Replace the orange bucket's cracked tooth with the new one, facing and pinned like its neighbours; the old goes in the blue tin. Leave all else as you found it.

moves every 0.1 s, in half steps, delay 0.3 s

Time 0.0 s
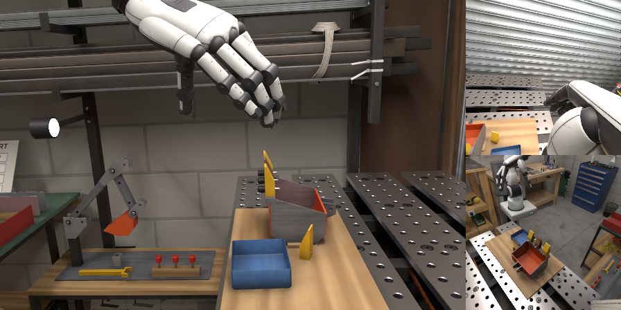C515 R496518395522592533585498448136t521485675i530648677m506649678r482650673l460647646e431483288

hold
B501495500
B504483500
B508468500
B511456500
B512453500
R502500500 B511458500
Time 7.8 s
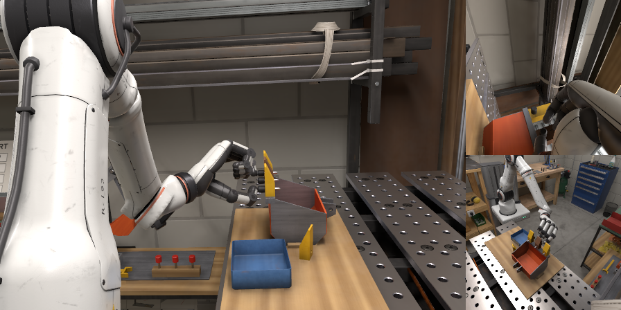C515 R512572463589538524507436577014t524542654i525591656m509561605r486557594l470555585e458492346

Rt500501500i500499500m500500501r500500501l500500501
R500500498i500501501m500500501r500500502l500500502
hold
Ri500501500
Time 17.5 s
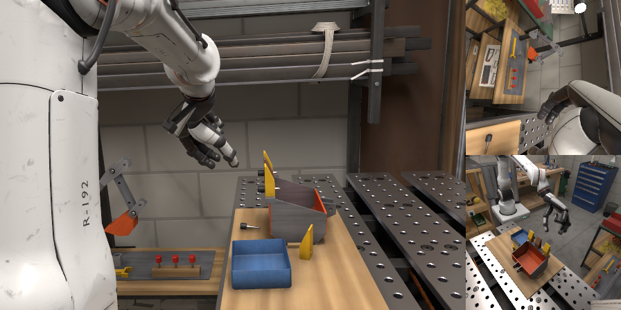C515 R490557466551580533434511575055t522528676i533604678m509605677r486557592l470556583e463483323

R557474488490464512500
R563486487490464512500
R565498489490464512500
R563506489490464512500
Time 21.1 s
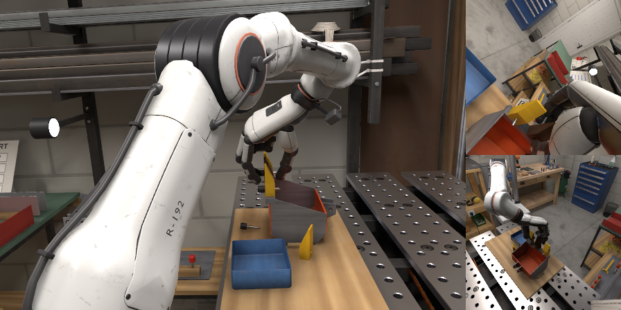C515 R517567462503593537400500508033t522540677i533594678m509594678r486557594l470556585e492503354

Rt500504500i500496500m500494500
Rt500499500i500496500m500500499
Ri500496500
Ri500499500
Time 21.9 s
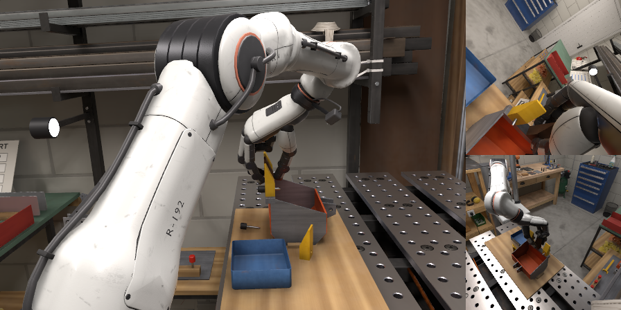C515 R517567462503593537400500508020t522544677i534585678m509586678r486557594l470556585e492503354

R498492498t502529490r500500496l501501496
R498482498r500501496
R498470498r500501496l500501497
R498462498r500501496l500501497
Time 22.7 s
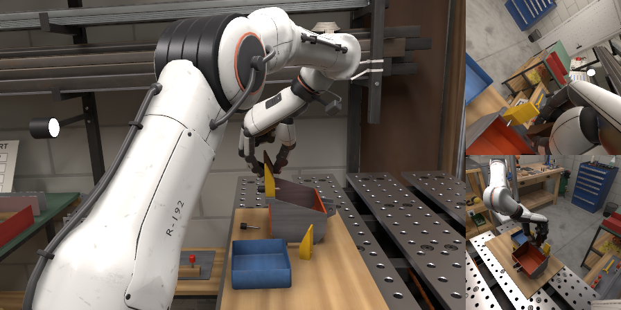C515 R517562462503593537400500508015t522547677i533584678m508583678r486558584l470558576e492503353

R500496498t501529489r499502499l500501499
hold
hold
R497476493500506500500
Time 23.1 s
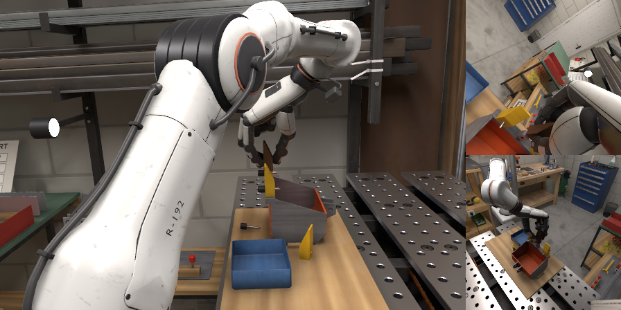C515 R517557461503593537400500508015t522547677i533584678m508583678r486559581l469559573e492503354

R496452487500514500500
R490430464500522500500
R484428440502528500500
R481448422502530498500
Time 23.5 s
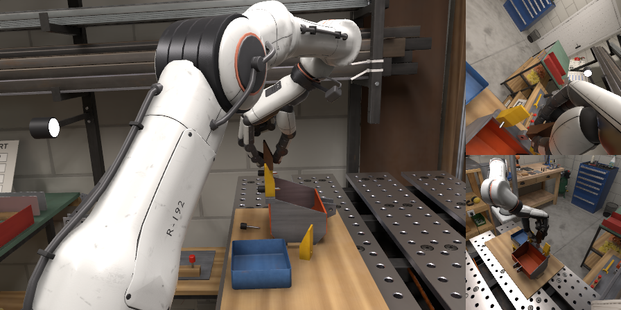C515 R517556461503593537401500510015t522548676i533584678m508584678r486560580l469560572e491502353

R481480413500528498500
R479512409500528500500m499484493r500501499
R480532407500528500500
R481554411500528500500
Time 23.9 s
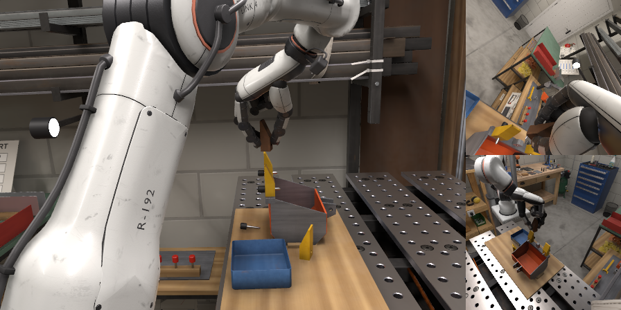C515 R515542450511592536404500529015t522548676i533584678m508584678r486560580l469560572e482490337

R482570420500528502500
R482582428498530502500
R484588438498528500500
R488592453498528500500
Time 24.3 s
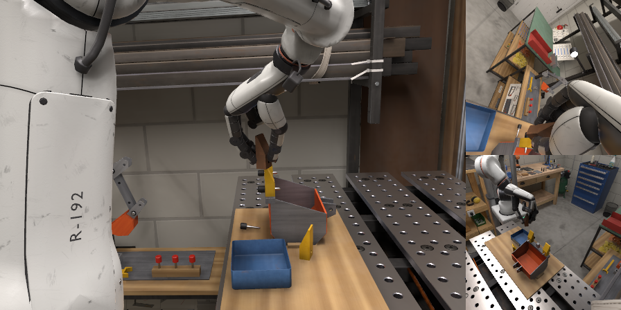C515 R512549431519592534413500549015t522548676i533584678m508584678r486561579l469560572e468482315

R490594464500526500500
R494574479500520500500
R496552489500514498500
R499528496500508498500
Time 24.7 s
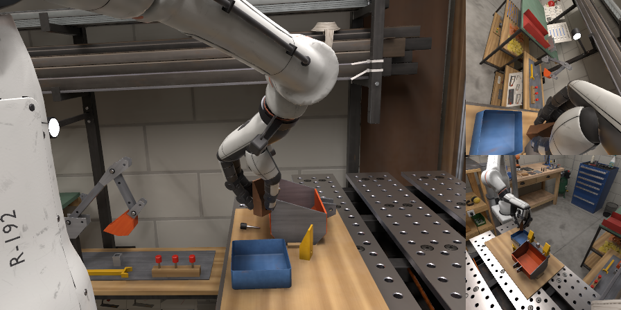C515 R509569417526592529427499568015t522548676i533584678m508584678r486561579l469560572e458481302

hold
R500498500500500500500
hold
hold
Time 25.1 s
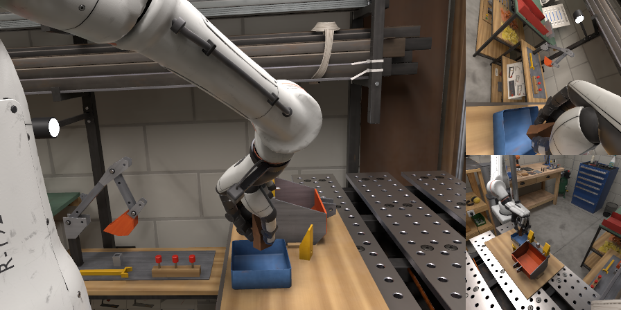C515 R508582414529592525435500576015t522548676i533584678m508584678r486561579l469560572e456482300

R500512502t501528490i498487495m500484492
R501532504
R501546504502500500500
R502546502
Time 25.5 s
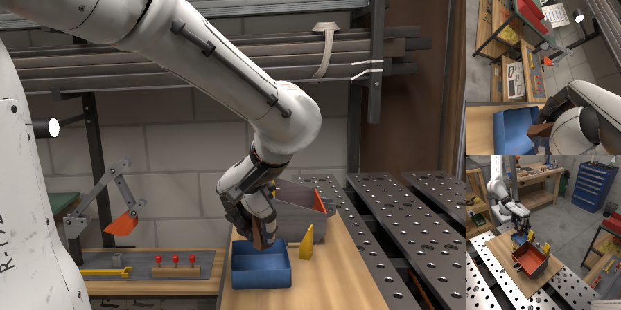C515 R508582414529592525436500576015t522548676i533584678m508584678r486561579l469560572e456482300

R500538498
R498526498
R498514498
hold
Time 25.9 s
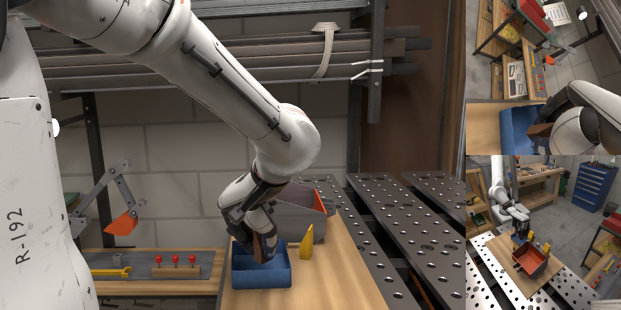C515 R508591415529592526436499577015t522548676i533584677m509583678r486561579l469560572e460481304

hold
R500500498t500517495i499493498m499490496
Rt500503499i500499499m500498499
Rt500499500i500501500m500501500
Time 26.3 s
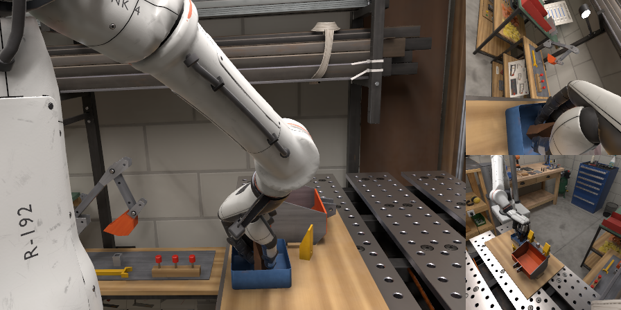C515 R508595415529592526436499576015t522547677i533584677m509584678r486561579l469560572e461481306

Rt500499500i500501500m500501500
Rt500499500i500502500m500502500
Rt500498500i500502500m500502500
Rt500494500i500507500m500508500r500498503l501498503
Rr500499505l500498505
Rt500497500i500504501m500504500r500496507l501497508
Rr500498508
R500492500r500499506l500500504
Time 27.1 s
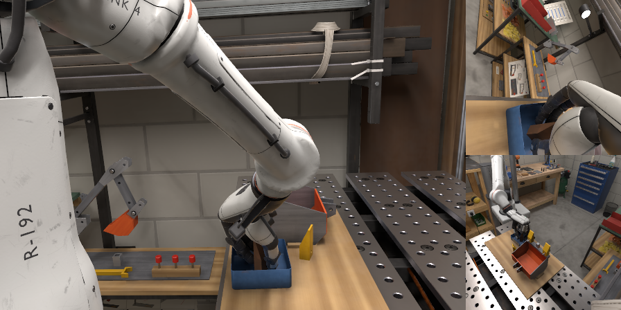C515 R508595415529592526436499576028t522541677i533591678m509591678r486560581l469558574e461481306

R500472500r500501505l500500502
R500450500500498502500r500500503l500500502
R500432502497494504500r500500503l501499503
R502426511494490509500
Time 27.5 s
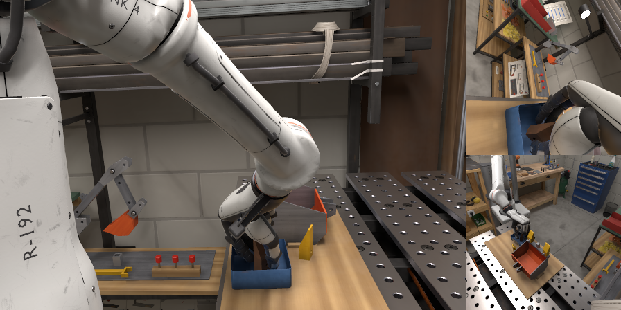C515 R508595415529592526436499576032t521540677i533593679m509593678r486557590l469556581e461481306

R508434522491482517500r500500501
R523448530488476522500
R545464530488474524500
R563478525487474526500
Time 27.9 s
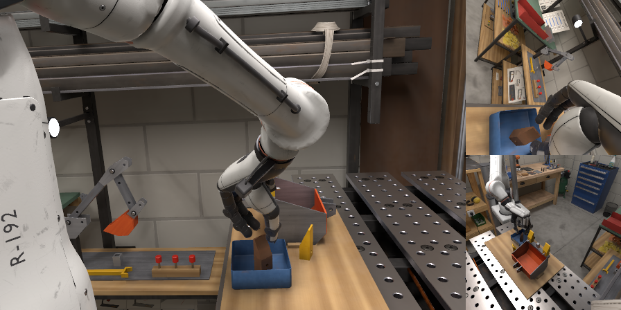C515 R508579417523594526431497572032t521540677i533593679m509593678r486557594l470556584e459481303

R574494517487474526500
R579508510488476524500
R577518503488478522500
R563520501490480521500
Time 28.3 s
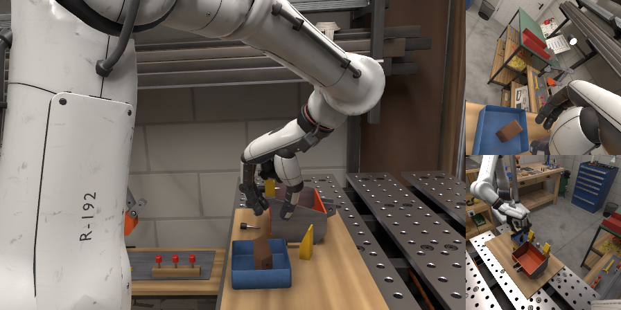C515 R517572422502598520419490558032t521540677i533593679m509593678r486557594l470556584e474484320

R542520501493484515500
R522514500494490509500
R506506499
hold
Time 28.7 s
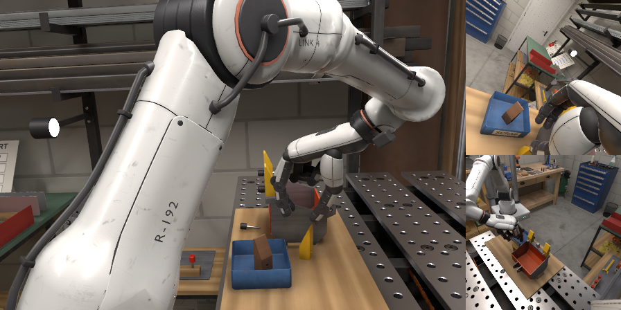C515 R531575423483598512413480545032t521540677i533593679m509593678r486557594l470555584e495495337

hold
R498500498500500500500
hold
R500504500t500502499i500498499m500499499
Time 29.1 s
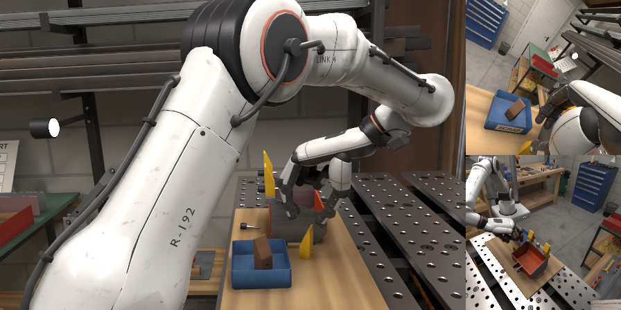C515 R533577423480598510412478543032t521540677i533593679m509593678r486557594l470555584e501500341

R503514507t500506499i500496499m500497499r500500498l501500498
R504530511500498500500t500501500i500498500m500499500r500499500l501500500
R506542511t500503500i500498500m500498500r500500499l500500499
R506544511t500498500i500501500m500500501r500500501l500500501
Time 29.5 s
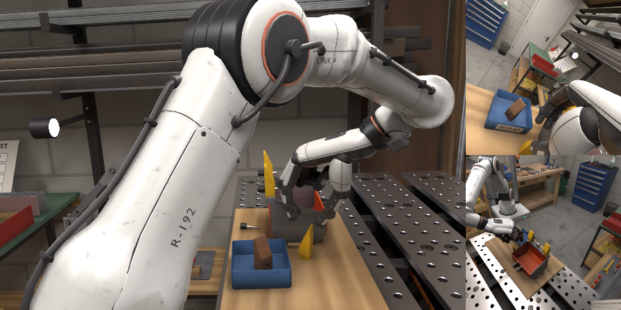C515 R533578423480598509412478543030t522541676i533592678m509592678r486557594l470556584e501500341

R505534509t500499500l500500501
R501520504m500501500
R500506500
hold
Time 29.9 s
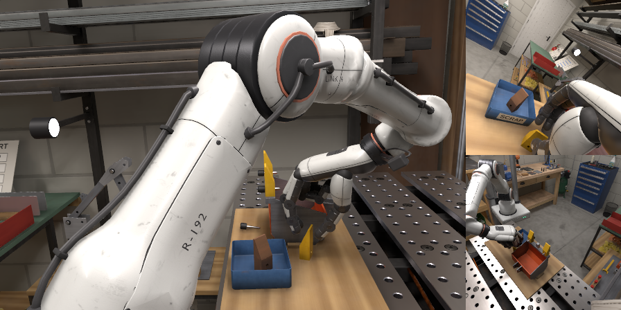C515 R534587426480598509412478542026t522543676i533590678m509591678r486557593l470555584e504504345

R498498498
hold
Rt500503500i500496500m500496500
Rt500504500m500495500
Ri500496500m500495500
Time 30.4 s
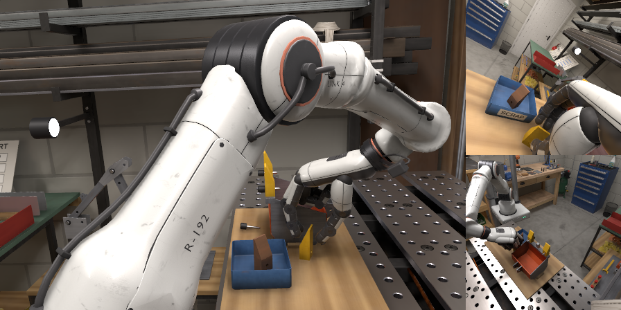C515 R535589427480598509412478542028t521542676i533591678m509591678r486557594l470555584e505505346

Rt500503500i500495500m500495500
Rt500503500m500495500
Ri500495500m500495500
Rt500503500i500495500m500495500
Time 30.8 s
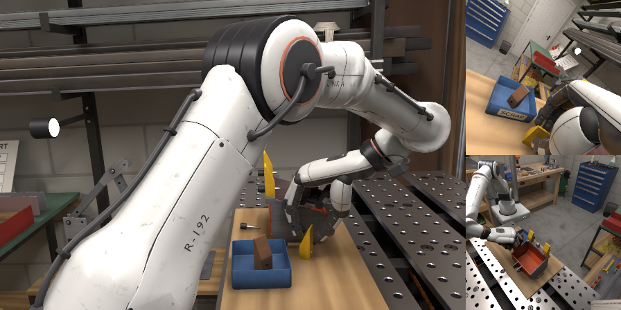C515 R534589427480598509412478542019t522546676i533587678m509586678r486557594l470555584e505505346

Rt500503501i500495500m500500499
Rt499503501i500495500m500502500
Rt500505498i499497498m500496498r500500499l500500499
Rt501514495i498493497m499490497r500500496l500501497
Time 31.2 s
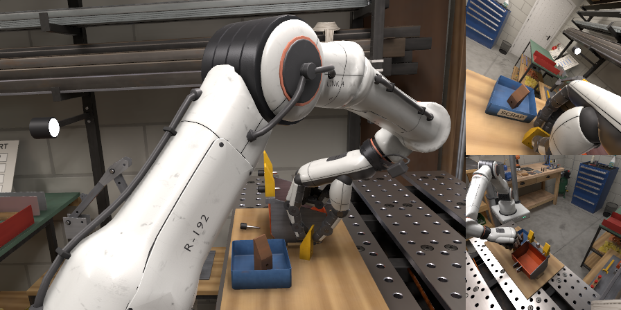C515 R534589427480598509412478542010t522549676i534580678m509580678r486557594l470555584e505505346

Rt503523491i497489495m499487495l501501496
R499490496r500500496l501501496
R495472491500502500500t503524491i498489496m499489495r500500496l501501497
R492456486500508500500i498488496r500500496l501501497
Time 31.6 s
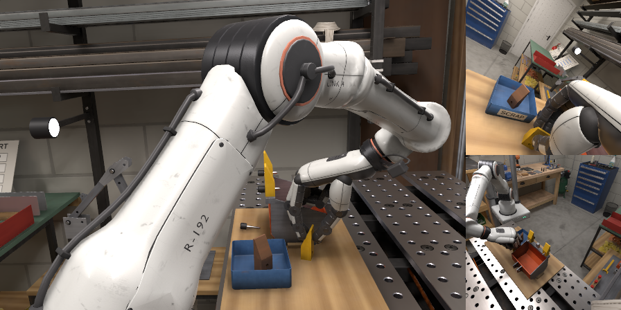C515 R534589427480598509412478542007t521551676i533579678m509579677r486557591l469556582e505505346

R491452484502520498500r500501496l500501497
R492456486502530498500t502523492r500501496l500501497
R492456490504534499500
R493456493504536499500r499501496l500501497
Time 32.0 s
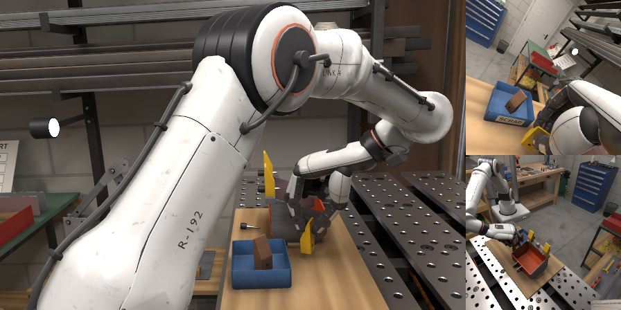C515 R534583425481598510414478546006t522552676i533579678m509579677r486557587l470557578e503502343

R495456495504538499500
R494458497504538499500
R494458501504538499500r500502498l500500499
R493458503504536499500
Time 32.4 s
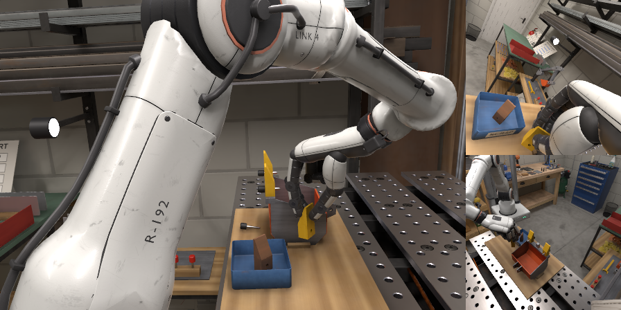C515 R533574424485597517429478566006t522551676i533578678m509579677r486558582l469559574e494493333

R493460507507536497500
R492460511507538497500
R492460513505536497500
R491462515504536499500
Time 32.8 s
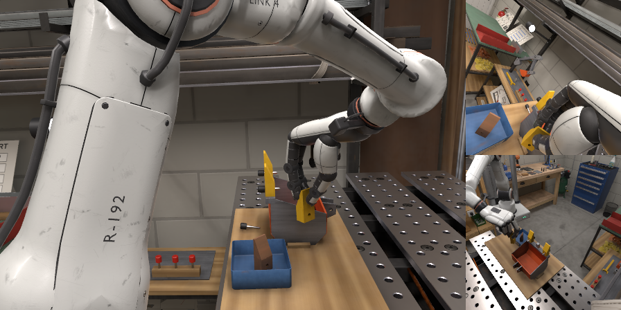C515 R532566425491597523450476583006t522551676i533578678m509579677r486560580l469559573e483486324

R491464517504538499500
R489464518505536497500
R489464518505536495500
R488466520505538497500
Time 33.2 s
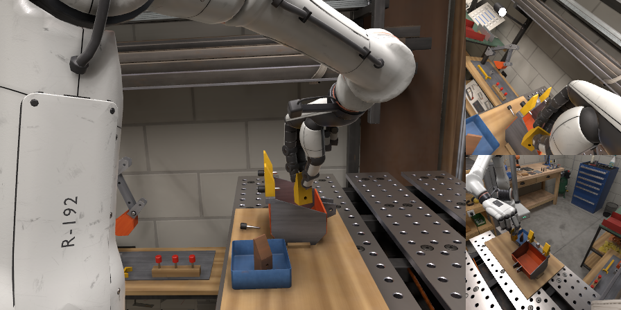C515 R531558428498596527476474593006t522551676i533578678m509579677r486560580l469559573e472483315

R488468524505538497500
R488470524505536497500
R488474522503532496500
R488474522503530496500
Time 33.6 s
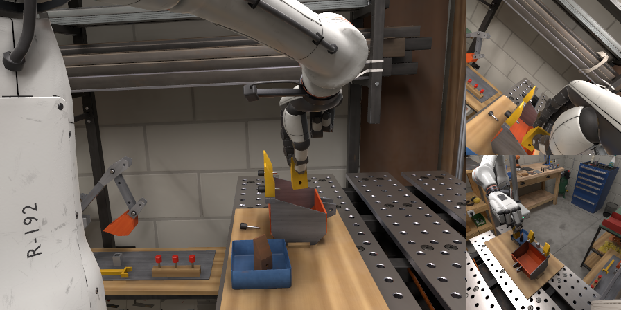C515 R530551433507596528503472596006t522551676i533578678m509579677r486560580l469559573e463481308

R488476522505526497500
R488478520505524497500
R491482519503522496500
R489482518503522496500
